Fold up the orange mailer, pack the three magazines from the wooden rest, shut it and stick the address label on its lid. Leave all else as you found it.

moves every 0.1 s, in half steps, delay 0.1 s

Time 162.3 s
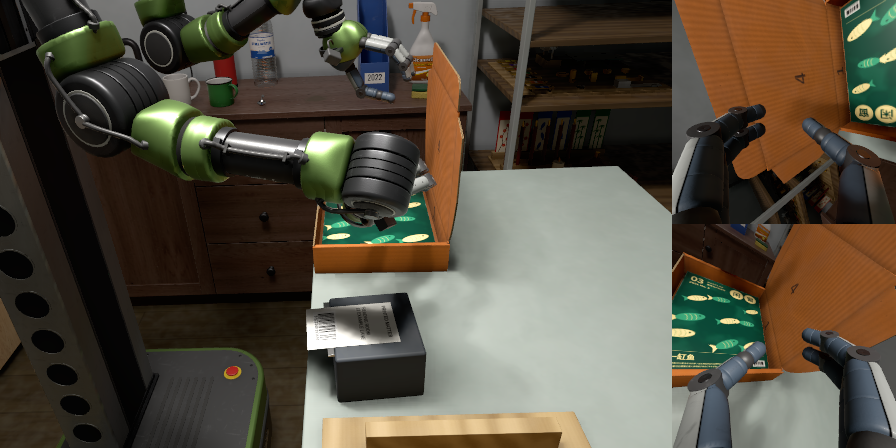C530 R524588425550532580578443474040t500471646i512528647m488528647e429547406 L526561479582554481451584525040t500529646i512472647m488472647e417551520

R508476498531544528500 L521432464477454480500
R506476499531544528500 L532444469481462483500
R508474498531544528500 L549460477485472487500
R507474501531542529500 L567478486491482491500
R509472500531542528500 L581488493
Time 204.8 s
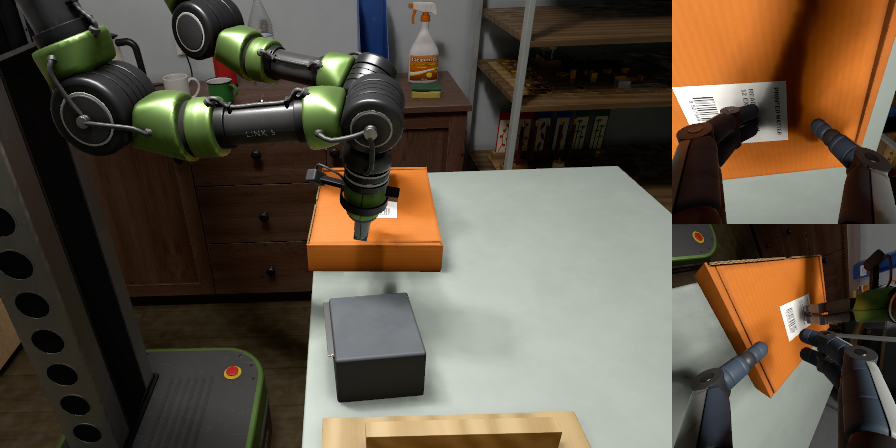C530 R509598431512564576525424560036t500472646i512526647m488526646e422550413 L518613480504600506523494597057t500539645i512466646m488464646e440541504

R483478468494546492500t500496500i500504500m500504500 L499506503i500495501
R483476468492546493500i500504500m500504500 L499492498m500497501
R481476469494546492500t500496500i500504500m500504500 L498478492i500494501m500496501
R481476469492546493500t500496500i500504500m500504500 L497478475i500494501m500496501
R479476470494546492500t500496500i500504500m500504500 L495488460i500499500m500499500
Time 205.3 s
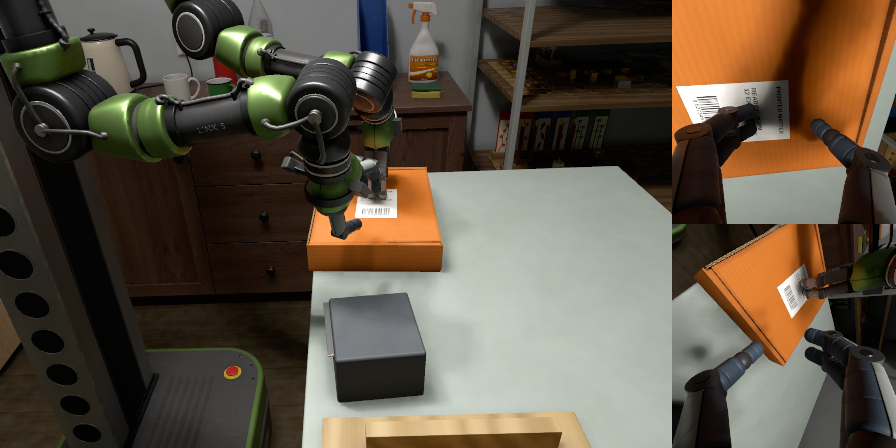C530 R507594424538566565539425553047t500467646i512532647m488532646e408552415 L518611479504600506523494597061t500539645i512460647m488461647e440541503

R479474470492546493500t500496500i500504500m500504500 L494510463i500501500
R480476472495544494500 L494526474i500502500m500501500
R486482480496532495500 L497524488
L498514496
hold
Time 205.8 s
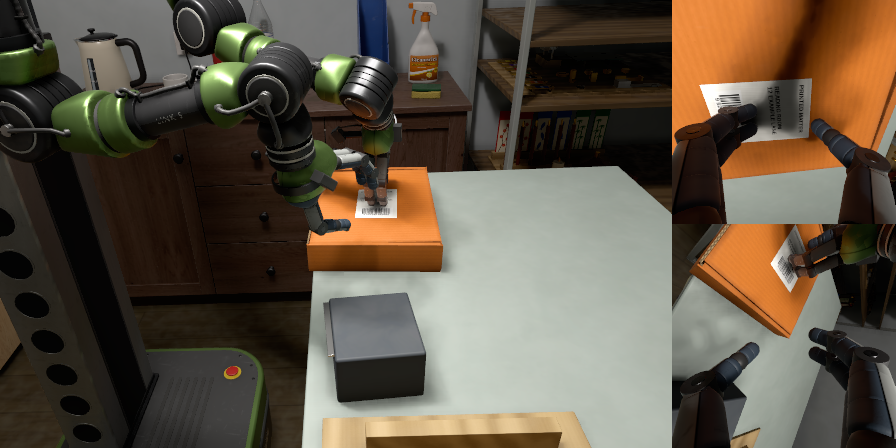C530 R504589418556566550549425544054t500463645i512535647m488535646e399552417 L518613473504600505523494597058t500539645i512463646m488464646e442539500

R500500500 L499508503
L497492499i500498501
L497478493m500497501
L495478476i500497501
L493488461i500499500m500499500
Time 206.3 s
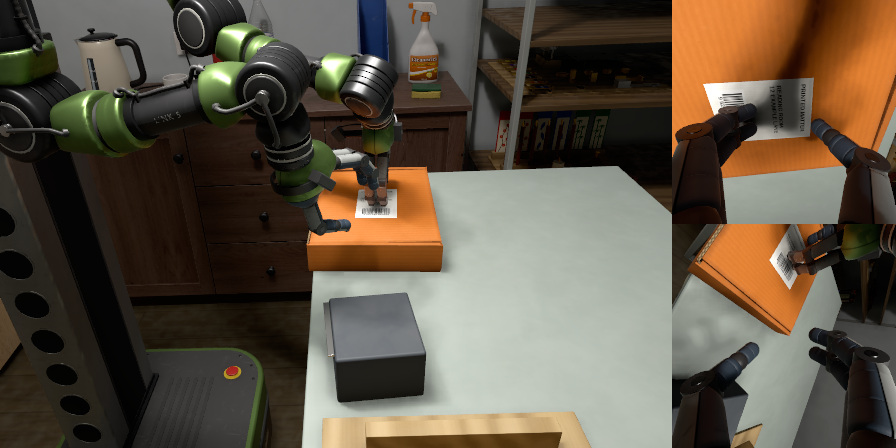C530 R504590418556567550550425544054t500463645i512535647m488535646e398552417 L518611472504600505523494597060t500539645i512462647m488462647e442539500

L493510461
L494524474i500501500
L497524488
hold
hold
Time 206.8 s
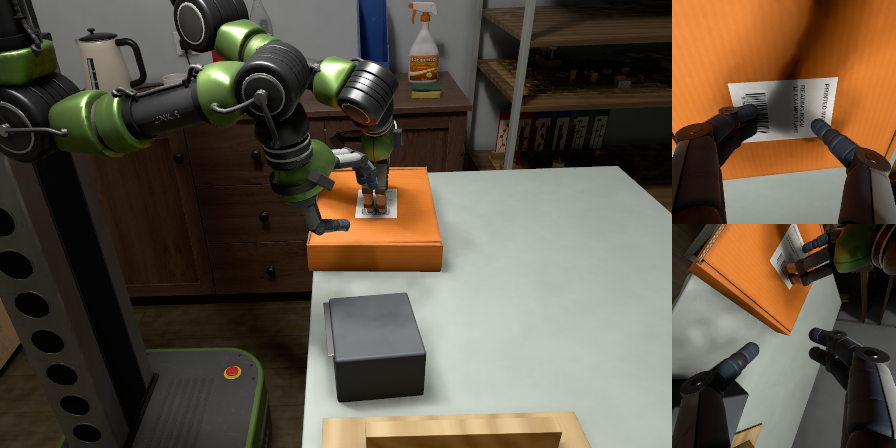C530 R504589418556566550550425544054t500463645i512535647m488535646e398552417 L517613466504600505523494597058t500539645i512464646m488464646e444536496

L498506505t500503500i500495501m500495501
L498484514503502496500i500494501m500494501
L496460524503502492500t500503500i500492501m500493501
L493440545504506485500t500504500i500491500m500491500
L487432566505510478500t500504500i500496500m500496500
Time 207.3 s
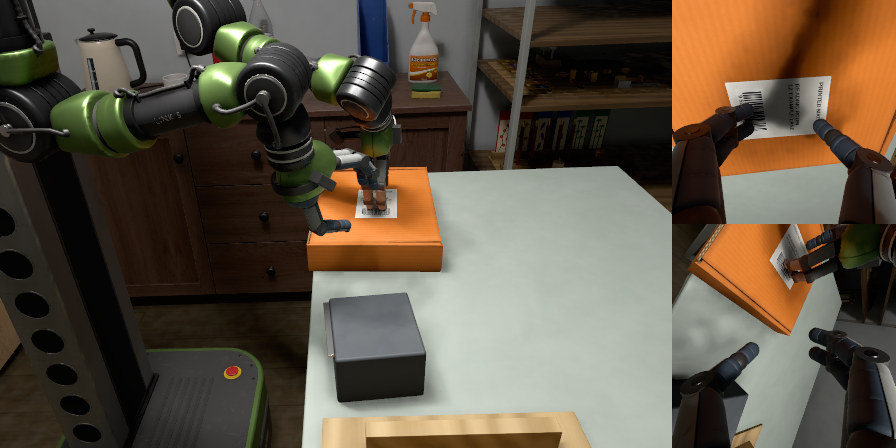C530 R505590418556567550550425544054t500463645i512535647m488535646e398552417 L517608469507600506524493597068t500542645i512457647m488457647e440540499

L481436591509512472500t500505500i500497500m500497500
L479440607511516466500t500505500i500497500m500497500
L479444616512516464500t500504500
L482450612510516464500
L486462584507512472500
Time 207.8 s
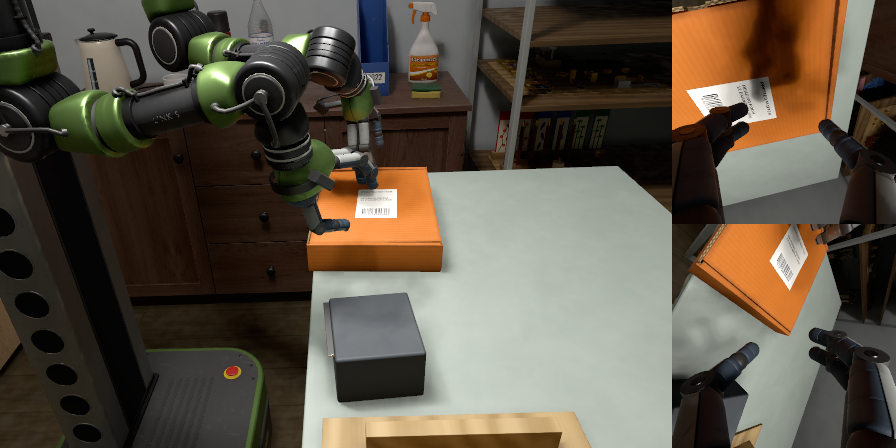C530 R504590418556566550550425544054t500463645i512535647m488535646e398552417 L515597489529595509531481593078t500548645i512453647m488453647e421549514

hold
hold
hold
hold
hold
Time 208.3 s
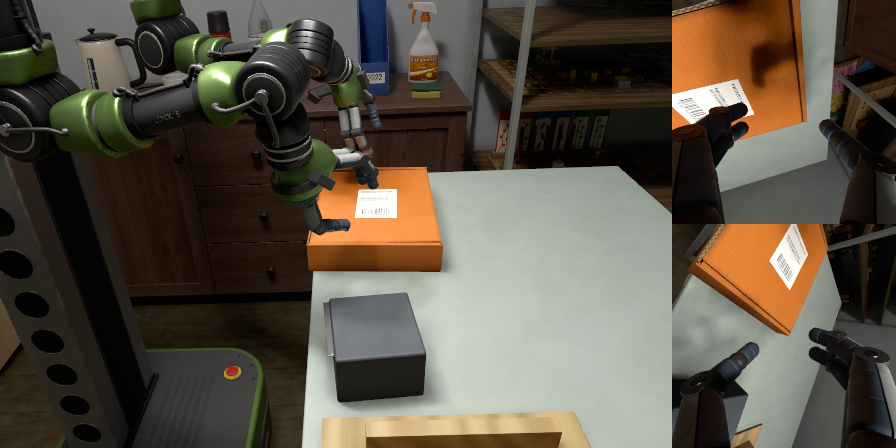C530 R504590418556567550550425544054t500463645i512535647m488535646e398552417 L514594494536593510532477592079t500549645i512452647m488453647e415551519

hold
hold
hold
hold
hold
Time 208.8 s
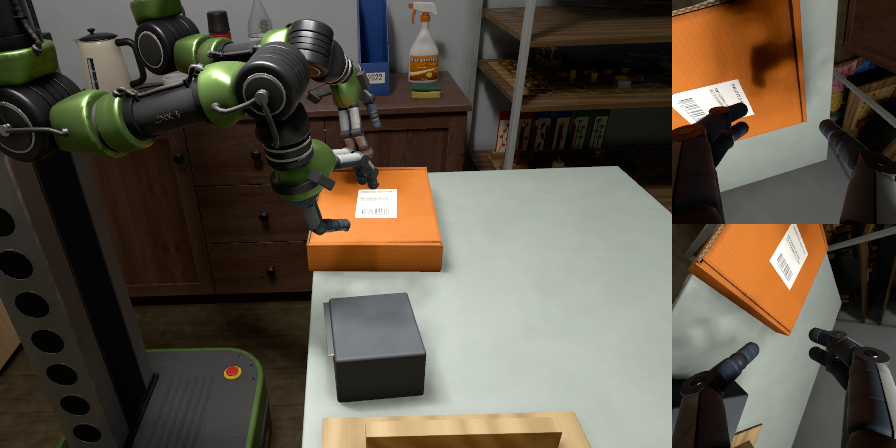C530 R504590418556567550550425544054t500463645i512535647m488535646e398552417 L514594494536593510532477592079t500549645i512452647m488453647e415551519

hold
hold
hold
hold
hold
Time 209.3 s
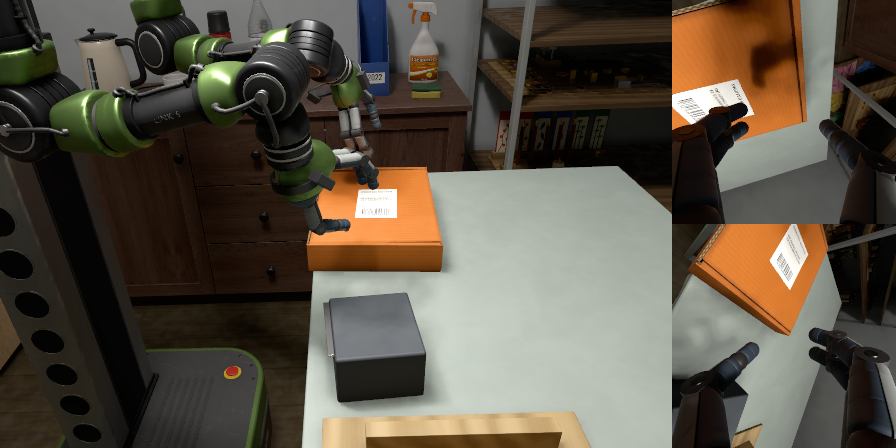C530 R504590418556567550550425544054t500463645i512535647m488535646e398552417 L514594494536593510532477592079t500549645i512452647m488453647e415551519

done
